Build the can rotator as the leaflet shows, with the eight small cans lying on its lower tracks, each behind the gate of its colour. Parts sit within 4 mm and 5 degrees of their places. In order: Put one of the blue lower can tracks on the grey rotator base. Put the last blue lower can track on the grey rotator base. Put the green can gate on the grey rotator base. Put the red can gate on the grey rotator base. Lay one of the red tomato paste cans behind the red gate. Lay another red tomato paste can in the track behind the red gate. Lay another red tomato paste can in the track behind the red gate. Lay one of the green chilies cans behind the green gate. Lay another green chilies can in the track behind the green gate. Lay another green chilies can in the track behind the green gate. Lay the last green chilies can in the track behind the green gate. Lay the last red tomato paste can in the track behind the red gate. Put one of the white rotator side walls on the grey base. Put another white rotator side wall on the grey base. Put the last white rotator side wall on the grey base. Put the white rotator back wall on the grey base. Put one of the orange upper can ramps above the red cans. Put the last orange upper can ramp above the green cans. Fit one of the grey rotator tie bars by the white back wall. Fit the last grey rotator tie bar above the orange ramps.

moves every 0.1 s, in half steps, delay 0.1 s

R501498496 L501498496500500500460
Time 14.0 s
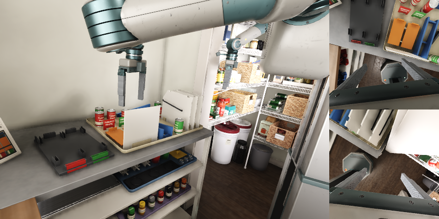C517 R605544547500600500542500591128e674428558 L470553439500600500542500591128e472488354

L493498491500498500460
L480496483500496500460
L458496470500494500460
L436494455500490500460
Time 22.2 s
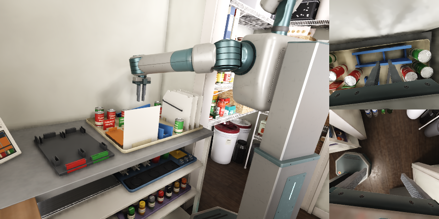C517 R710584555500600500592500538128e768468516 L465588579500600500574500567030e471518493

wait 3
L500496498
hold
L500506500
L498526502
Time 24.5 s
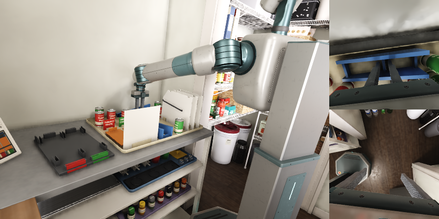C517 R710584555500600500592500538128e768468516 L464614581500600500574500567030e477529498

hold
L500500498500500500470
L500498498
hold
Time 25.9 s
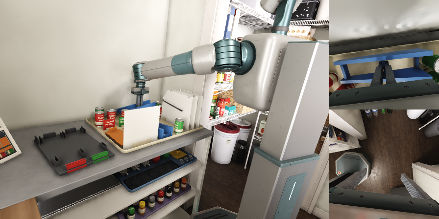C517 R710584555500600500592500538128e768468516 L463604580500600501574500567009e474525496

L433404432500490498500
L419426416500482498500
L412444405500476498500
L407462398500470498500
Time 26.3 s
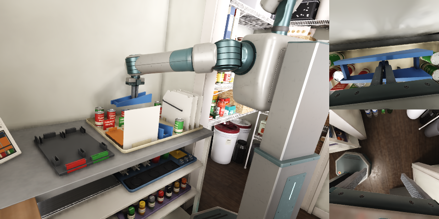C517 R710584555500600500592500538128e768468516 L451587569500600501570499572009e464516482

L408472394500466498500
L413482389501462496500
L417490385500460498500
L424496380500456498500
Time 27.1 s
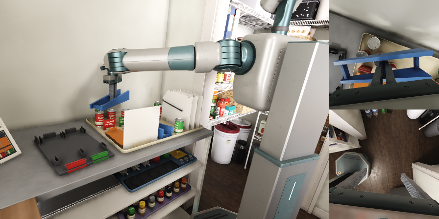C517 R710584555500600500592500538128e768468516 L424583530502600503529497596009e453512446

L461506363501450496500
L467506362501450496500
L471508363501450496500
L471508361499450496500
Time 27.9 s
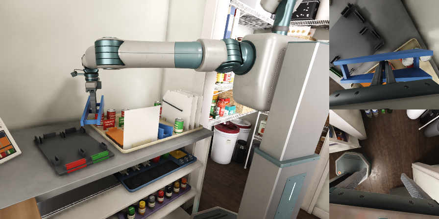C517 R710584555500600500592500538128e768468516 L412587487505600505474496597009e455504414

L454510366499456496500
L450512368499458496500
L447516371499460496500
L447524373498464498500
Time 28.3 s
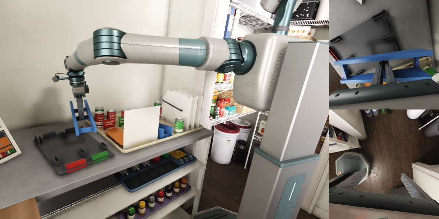C517 R710584555500600500592500538128e768468516 L404589465506600506450498586009e458499402

L446534377498466498500
L452546394498472498500
L461554416498478498500
L475556448498486500500
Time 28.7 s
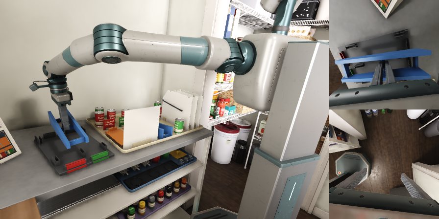C517 R710584555500600500592500538128e768468516 L395595444507599507433500574009e459498399

L488550472
L497530490500496502500
hold
L504500499
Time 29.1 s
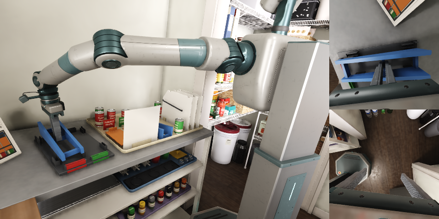C517 R709584555500600500592500538128e768468516 L391604438507599507429500570009e458502402

hold
L502496498
hold
L502496498
L506496497
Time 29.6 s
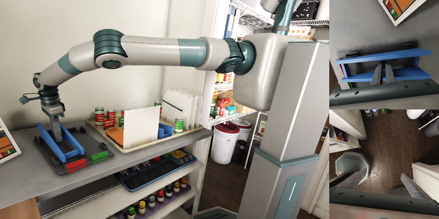C517 R709584555500600500592500538128e768468516 L392604438507599507428500570009e458501402

L509500495
L506506497
L503508496
L499506496
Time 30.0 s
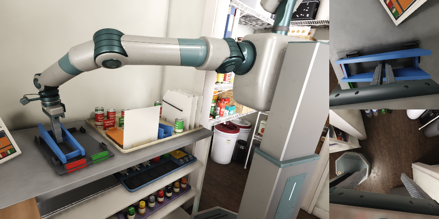C517 R710584555500600500592500538128e768468516 L392606437507599507428500570009e458501402

L497504495498500500500
L500506498495500503500
L502512498493500507500
L504518499488500510500
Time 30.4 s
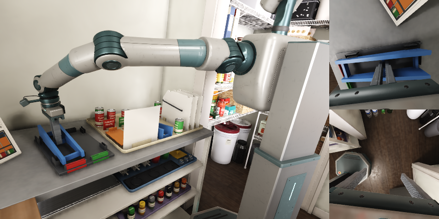C517 R709584555500600500592500538128e768468516 L392607437507600506428501569009e458502403

L505520497490500511500
L504520499493500509500
L504514499495500505500
hold
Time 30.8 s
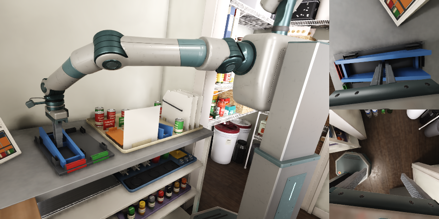C517 R709584555500600500592500538128e768468516 L392611437500600500428500569010e458502402

hold
hold
L502502498500500500513
hold
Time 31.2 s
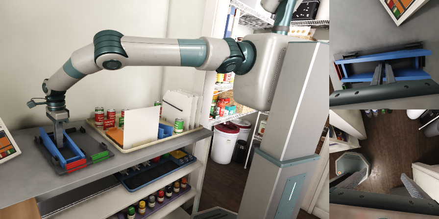C517 R710584555500600500592500538128e768468516 L392611437500600500428500569012e458502402

hold
hold
hold
L502484498
L502468498
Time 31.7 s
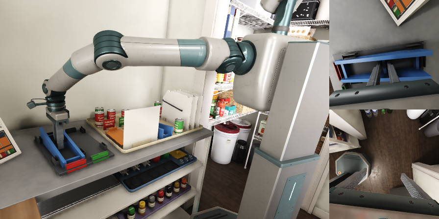C517 R710584555500600500592500538128e768468516 L392612437500600500428500569022e458502402

L502446500
L504432501
L506426503
L513428508
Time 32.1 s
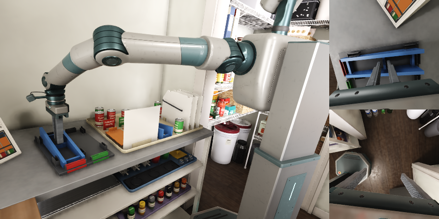C517 R710584555500600500592500538128e768468516 L393602437500600500428500569022e459498398

L533436525
L555444542500502500507e510476469
L580456562
L596464576
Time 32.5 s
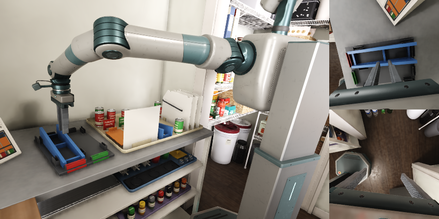C517 R710584555500600500592500538128e768468517 L400592443500600500428500570029e461493393

L607476584500502500500
L611482588
L611488588500504498500
L611492586
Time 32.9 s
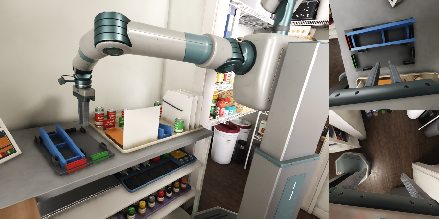C517 R710584555500600500592500538128e768468517 L416589456499600499429500570029e462491391

L613496587
L613500585502502498500
L616504583502504498500
L616508579
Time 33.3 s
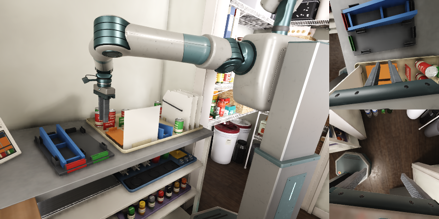C517 R710584555500600500592500538128e768468517 L434589470499600499430500572029e461493394

L616510581500504498500
L616510579500504500500
L616510581
L614510581
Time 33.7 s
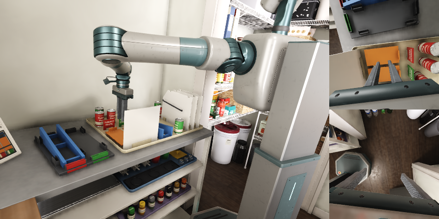C517 R710584555500600500592500538128e768468517 L456591486499600499432500573029e457500404

L614512583500504498500
L614512583e483554595
L614516583e488560603
L610518580502502500500e493558608
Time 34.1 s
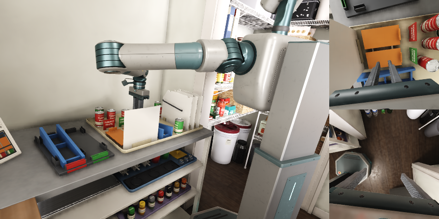C517 R710584555500600500592500538128e768468516 L475593500500600500433500574029e454510419

L603526575
L590530565
L566534548
L541532528
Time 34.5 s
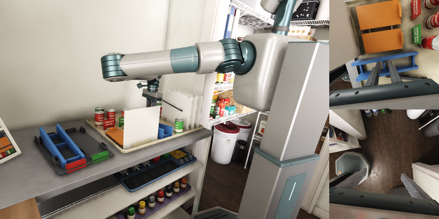C517 R710584555500600500592500538128e768468516 L490597511500600500434500575029e454518432

L521522511
L508512503
hold
L500500498500502500500
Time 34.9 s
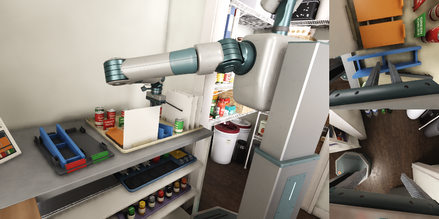C517 R710584555500600500592500538128e768468516 L493601513500600500434500575029e455523438

hold
hold
hold
L501514496
L501530496
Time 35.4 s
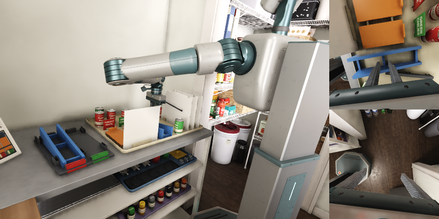C517 R710584555500600500592500538128e768468516 L494601513500600500434500575029e455523438

L501554496
L500564498
L501562496
L500546498
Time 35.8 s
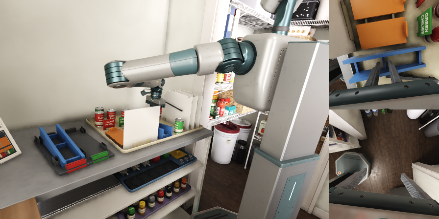C517 R710584555500600500592500538128e768468516 L494609513500600500434500575029e456526439

L501526496
hold
hold
L500500498500500500471
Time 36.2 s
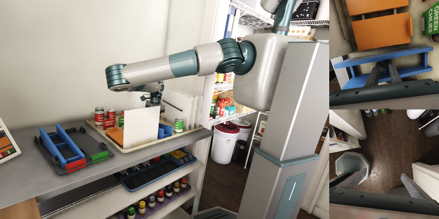C517 R710584555500600500592500538128e768468516 L494615513500600500434500575029e457528439

hold
hold
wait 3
L500484498
L500468498
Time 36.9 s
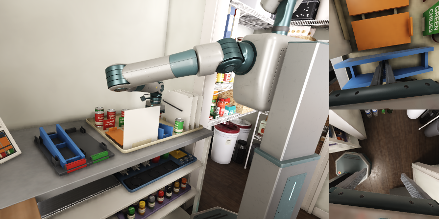C517 R710584555500600500592500538128e768468516 L494615513500600500434500575009e457528439

L498444500
L498426498500498500500
L495400495500490500500
L491380491500478500500
